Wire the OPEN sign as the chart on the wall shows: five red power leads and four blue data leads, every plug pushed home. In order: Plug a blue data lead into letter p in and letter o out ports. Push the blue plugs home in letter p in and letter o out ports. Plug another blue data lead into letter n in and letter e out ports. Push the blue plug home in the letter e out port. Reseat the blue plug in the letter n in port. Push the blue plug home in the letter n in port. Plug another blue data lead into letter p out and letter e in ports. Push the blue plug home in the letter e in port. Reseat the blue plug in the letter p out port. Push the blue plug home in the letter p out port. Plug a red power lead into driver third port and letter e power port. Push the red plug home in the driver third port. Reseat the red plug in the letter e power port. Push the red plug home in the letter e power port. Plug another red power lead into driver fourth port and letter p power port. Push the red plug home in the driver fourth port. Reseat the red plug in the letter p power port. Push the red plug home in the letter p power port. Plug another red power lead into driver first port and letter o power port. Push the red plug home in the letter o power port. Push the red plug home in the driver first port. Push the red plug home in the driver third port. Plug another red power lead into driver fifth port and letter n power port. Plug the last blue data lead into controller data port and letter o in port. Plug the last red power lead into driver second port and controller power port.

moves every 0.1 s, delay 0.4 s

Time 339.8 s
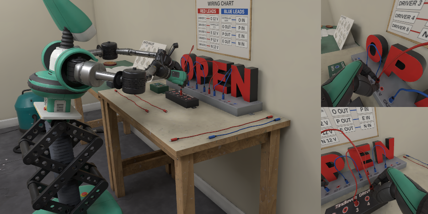C518 R524611691520569570597494478000t514536625i516558626m507545563r490543556l478541551e471578579 L528610746570571507512498401000t514464625i516443626m506455563r490457556l478458551e419571747

hold
hold
hold
hold
hold
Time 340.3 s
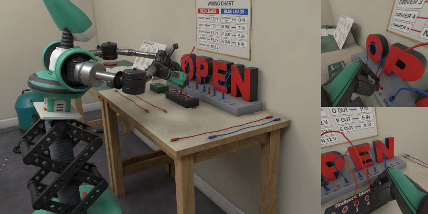C518 R524611691520569570597494478001t514536625i516558626m507545564r490543558l479541552e471579580 L528611746570571507512498401001t514464625i516442626m506455564r490458557l478459552e419571747

hold
hold
hold
R502506508499500502500 L508505502
R504513517498500505500 L516512503
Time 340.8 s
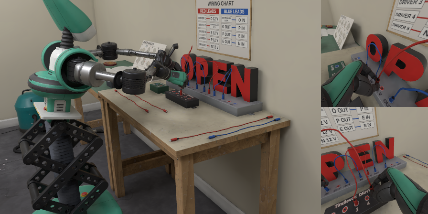C518 R524611691520569570597494478001t514536625i516558626m507545564r490543558l479541552e471579580 L528611746570571507512499401001t514464625i516442626m506455564r490458557l478459552e419571747

R505521521498501506500 L520521503i502510497m500501501
R504525520498501505500e509506523 L519524504501499499500t501490497i502511496
R502522513499500503500 L512521502t501489496i502512495m500500499r500499499l501499499
R500515505500500502500t501510497i501491497 L505515500t502487496i502513495
R499508501500500501500t501508498i501492498 L501508500t502489496i502511496l500499499
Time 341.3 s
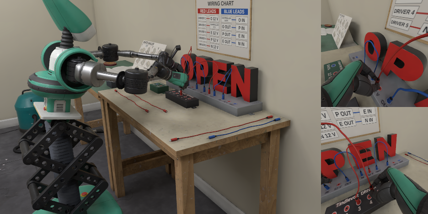C518 R525615695517571569598498478001t514536625i516558626m507545564r490543558l479541552e473580584 L533614747569572507512498401001t514464625i516442626m506455564r490458557l478459552e421573744

R499504500 L500504500t501492498i501507498e500508498
L500501500m500500501l500501500
Lr500501501l501501501
Lt502492498
hold
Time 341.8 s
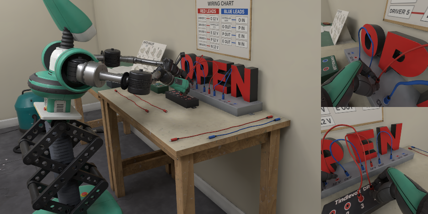C518 R526624700513572568597503478001t514536625i516558626m507545564r490543558l479541552e476583591 L537623748570571509513499401000t514464624i516443626m507455563r490457556l478458551e424579734

hold
hold
hold
R501500500500500499500 L500501500498500499500
R501501500500500498500 L499503500496501498500
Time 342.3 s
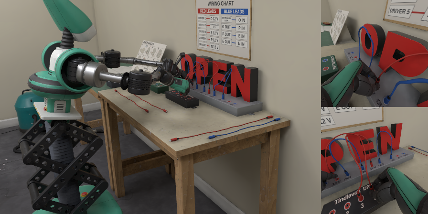C518 R526625700513572568597503478001t514536625i516558626m507545564r490543558l479541552e476583591 L537623748570571509513499401001t514464625i516442626m507455564r490458557l479459552e424581734

R500503500 L499504500
R499504501500500499500 L499504501
R500505500 L500504500
R500504499 L500504500
R500504500t500509497i501491497m500500501 L500503499
Rt500511496i502490496m499500500 Lt500491497i502510497
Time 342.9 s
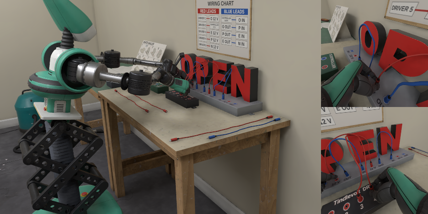C518 R526625700515572568597501478001t514536625i516558626m507545564r490543558l479541552e475583591 L537625748571570505512495401001t514464625i516442626m507455564r490458557l479459552e424582736

Rt500512496i502488496r500500499l500500499 Lt500490497i502511497r499499499
R500502500t500513496i502487496m500500498 Lt500489496i502512496m500500499l500499499
Rt500515495i502486495 Lt500487496i502514495
Rt501516495i503484494r500501499 Lt500485495i502516494
R500503501 L501503499i502515494m500500499r500500499
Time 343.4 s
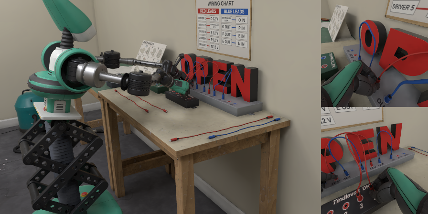C518 R526626700515572568597500478000t515536625i516558626m507545565r490543558l479541552e475584591 L537626748571570506512496401000t515464625i516443626m507455564r490458557l479459552e424582736

R499505501t501516495 L501505499
R499505500i502485494 L500506499
R499506500 L499506498
R500506499 L499506499
L500506500
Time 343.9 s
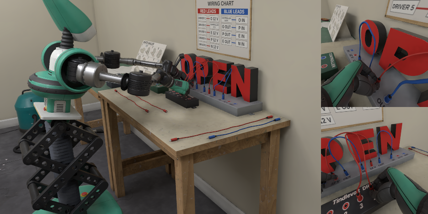C518 R526626700515572568597500478000t515536625i517557626m507545563r490543556l478541551e475584591 L537626748571570506512496401000t515463624i516444626m507455563r490457556l478458551e424582736

R502505500 L501505501
L502502501500500500500t502495498i500506498
Lt502498499i500504499m500500502r500500502l500501501
R500505501 L502502499t501499501i499495501m500501511r500503510l501503508
Lt501499501
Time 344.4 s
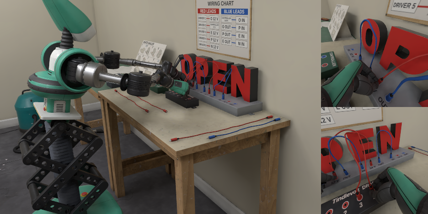C518 R526627700516572568597500478000t515536625i517557626m507545563r490543556l478541551e475585591 L536627748571570506512496401000t514458623i517448624m507455563r490457556l478458551e423583736

hold
L502501500t501501500i500502500
Lt502496499i501508498m500500499r500499499l500500499
Rt500512496i501489496 Lt502495498i501509497m500500498r500500498
R500502500t500504499i500496499 L501501500t502499499i501504498
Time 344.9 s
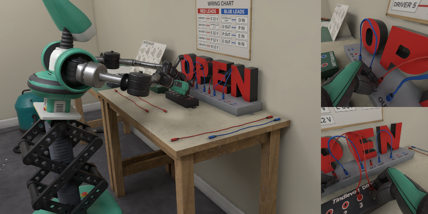C518 R526627700515572568597500478000t515536625i517557626m507545563r490543556l478541551e475585591 L537627748571570506512496401000t514458624i516445625m507457572r490460564l479461557e423583736

R500500500t500499500i500501500 L500500499t502507501i500496500m500500501r500500501l500500501
Rt500499500i500501500 Lt501512501i499491500m500500502
R500500500t500498500i500502500 L500499500t501512501i499491501
R500496500t500498500i500502500 L501494500501500500500i499493501
R500492500t500495500i499505500m500500502r500499501l500499501 L501489500502500501500t500503500i499498500
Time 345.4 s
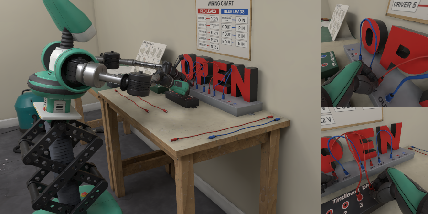C518 R526627700515572568597500478000t514536625i517557626m507545563r490543556l478541551e475585591 L536627748571570506512496401000t514458623i516446625m507456572r490460564l479461558e423583736

R499489500501500499500t500496500i499504500r500500503l501498503 L501487500502500501500
R499490500t501498499m500499507r500499504l500498505e500494498 L502487500502500501500
R500493500501500499500m500499504r500499503 L502490500
R500496501m500498505r500497504 L501495500t500499500
Rm500499504r500498504l501500502
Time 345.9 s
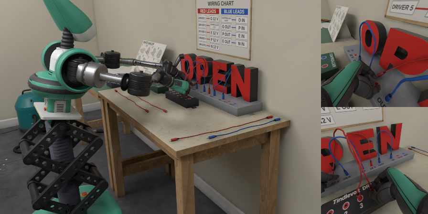C518 R526626700515572568597501478006t514532625i517561626m507545563r490543556l478541551e475584591 L537625747571570507512497401008t515470624i515436625m507456574r490460566l478461559e424582736

Rr500499505l501500502 L500500500501500500500
Rr500500502
Rm499501502r500500502l500500502
hold
hold
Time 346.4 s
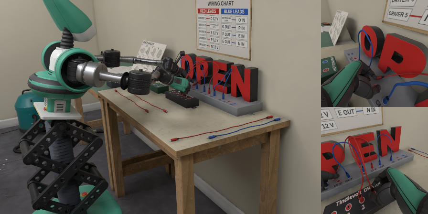C518 R526623700516571569597500478008t515530624i516564626m507543570r490540563l478539556e475582590 L538621748570571508512499401008t515470624i515437625m507456574r490460566l478461559e424580735

Rm500500501
L499500501
hold
hold
hold
